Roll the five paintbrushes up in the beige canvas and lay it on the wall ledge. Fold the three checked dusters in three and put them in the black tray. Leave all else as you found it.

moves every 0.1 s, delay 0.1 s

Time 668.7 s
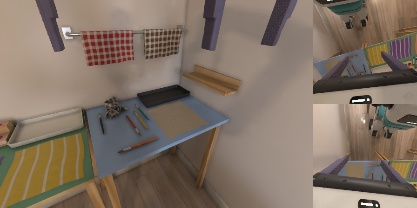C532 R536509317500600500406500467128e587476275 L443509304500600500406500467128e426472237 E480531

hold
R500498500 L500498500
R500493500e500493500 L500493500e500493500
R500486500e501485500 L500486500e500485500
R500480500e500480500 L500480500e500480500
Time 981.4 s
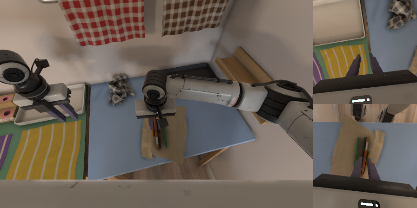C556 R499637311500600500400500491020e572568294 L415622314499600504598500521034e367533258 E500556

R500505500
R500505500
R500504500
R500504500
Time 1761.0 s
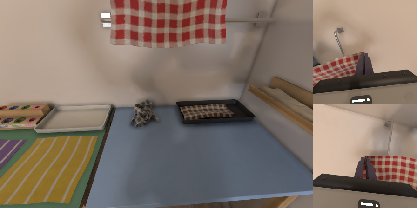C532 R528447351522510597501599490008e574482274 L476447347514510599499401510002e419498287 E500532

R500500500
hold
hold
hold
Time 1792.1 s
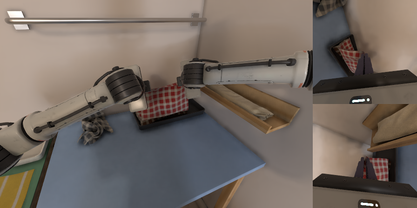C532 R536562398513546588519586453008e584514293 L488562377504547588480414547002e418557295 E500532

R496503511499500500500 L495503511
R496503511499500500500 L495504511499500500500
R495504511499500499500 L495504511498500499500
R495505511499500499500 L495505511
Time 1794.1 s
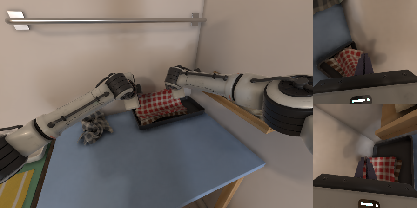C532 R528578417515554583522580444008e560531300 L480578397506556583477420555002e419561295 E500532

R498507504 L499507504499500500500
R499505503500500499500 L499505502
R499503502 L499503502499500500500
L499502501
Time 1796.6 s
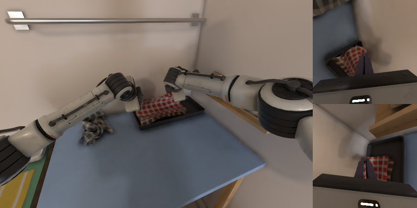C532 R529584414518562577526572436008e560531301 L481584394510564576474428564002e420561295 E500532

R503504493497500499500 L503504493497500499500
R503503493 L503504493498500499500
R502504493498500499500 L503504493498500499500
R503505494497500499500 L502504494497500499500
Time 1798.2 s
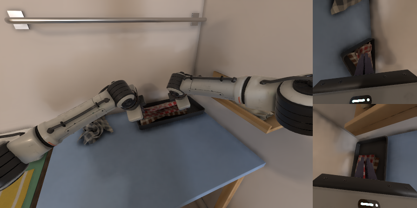C532 R534592404521569570529564429008e567530300 L485592384512571570472435571002e419564293 E500532

R500500500
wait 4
R500501499
R500501499501500501500 L501500500501500500500
R501501499 L501501499502500501500
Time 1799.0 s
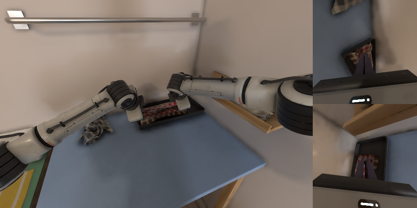C532 R534592403521569570529564429008e567530300 L485593384513571569471436571002e419564293 E500532

R501501499502500501500 L501502498
R501502498 L501502498501500501500
R501502498502500501500 L501502498502500501500
R501502498503500501500 L501502498502500501500
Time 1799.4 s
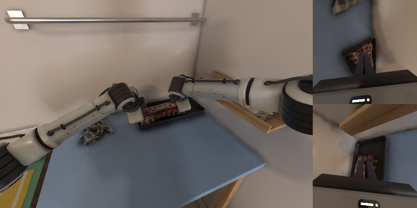C532 R534593403520567571528566430008e569530300 L486593383512570571472434570002e419565293 E500532

R501501498502500501510 L501501498502500500510
R501501499 L501501499501500500505
R501500500501500500506 L500501500501500501507
R500500501 L500499501
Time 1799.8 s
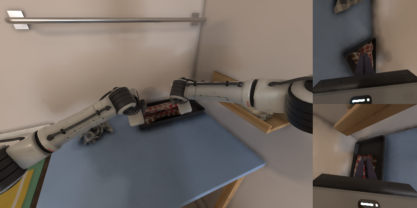C532 R535594402519566573527568432008e571529300 L486594382511568573472432568011e418566292 E500532

R500499501 L500498501
R499499501 L500498501
R499498502500500500504 L499498502500500500510
R499498502 L499498502
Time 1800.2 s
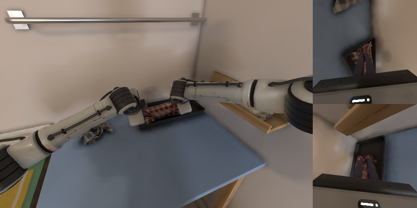C532 R535594402519565574527568432014e571530300 L486593383511567573473431567008e419566293 E500532

R499499502500500500512 L499498502500500500504
R499499501
R499498501 L500499502
L500498501
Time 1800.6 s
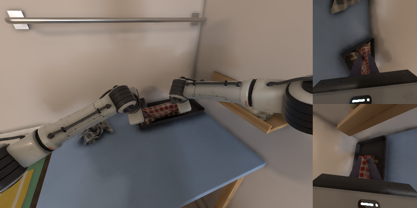C532 R534593403519565574527568432026e570530300 L486592384511567573473431567022e419565293 E500532

R500499500 L500498499
R500498498e501495499 L500498498
R501497497e501493499 L500498497
R501497496 L500498496
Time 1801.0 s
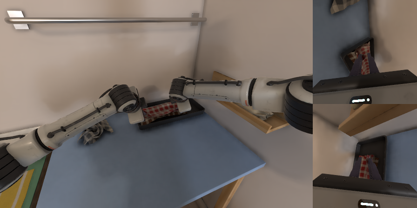C532 R534592403519565574527568432026e570529300 L486592384511567573473431567022e419565293 E500532

R500498495 L500498496
R501497495 L501497495
R501497495 L501496495
R501496495 L501496495
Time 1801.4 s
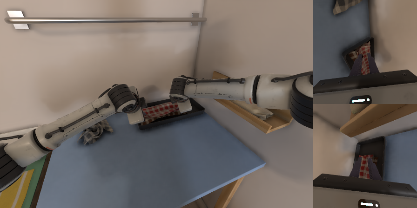C532 R534591401519565574527568432026e572527299 L486591382511567573473431567022e418565293 E500532

R500495494 L501495494
R500493492 L501493492
R500492491 L502491491
R501490490 L502490490
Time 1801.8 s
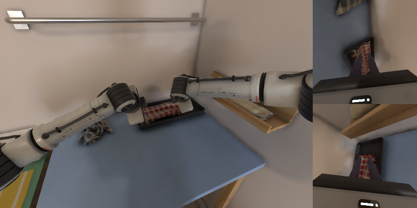C532 R534589398519565574527569433026e574524299 L486588379511567573473431567022e417565293 E500532

R501490490 L502489490
R501490490 L501490491
R501492492 L501492492
R501495494 L501495494
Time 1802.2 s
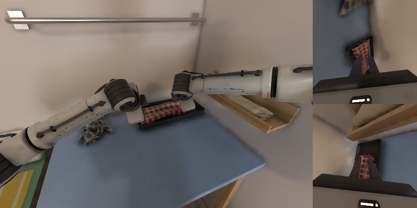C532 R535584394519565574527569433026e578521297 L487584374511567573473431567022e417563293 E500532

R500497497 L501497497
R500499499 L500498499
hold
hold
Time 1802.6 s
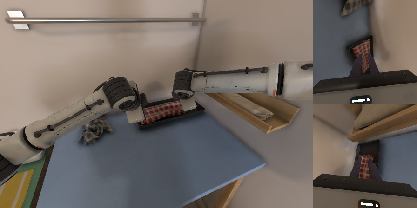C532 R535583392519565574527569433026e579519297 L487582373511567573473431567022e417563293 E500532

hold
R500501501 L500502502
R499502503500500501493 L500503504500500500495
R497504507501500501500 L501505508501500500500
R495505510502500501487 L501506512502500500489
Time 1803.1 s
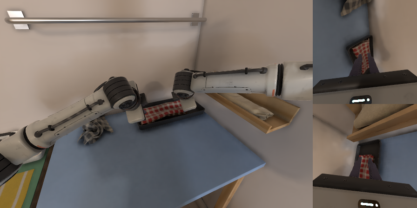C532 R535583393519565574527569432026e578520297 L487582374511567573473431567022e417563293 E500532

R494507513503500501500 L501508515502500501500
R494508514503500501482 L502509517502501501500
R495508515 L502509518502501501497
R494508514502500501494 L501509517503500501489
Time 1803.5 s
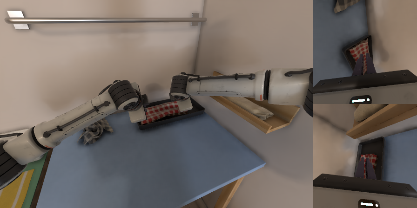C532 R533586398518563576526571435006e575524298 L488586380510566575474429566011e419564293 E500532

R494507514503500501500 L501509516
R495508512503500501500 L501509514502500500500
R496507510 L500508511502500500500
R497508507 L500507508
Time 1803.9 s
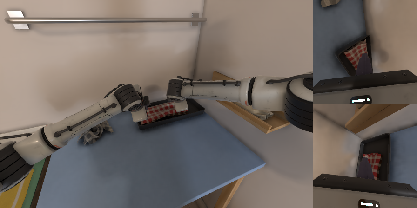C532 R530589404517560578525574437000e570529300 L488590387510563577475427563000e422565294 E500532

R498507506e493503500 L499507506
R498507504 L498507504
R498506504 L498507504
R498507504 L498507504
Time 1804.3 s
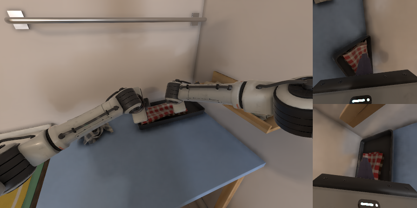C532 R529593407517560578525574438000e566531300 L488593390510563577475426563000e422566294 E500532

R499506504 L499507504
R499506503 L499506503
R499506502 L499505502
R499504502 L499504502
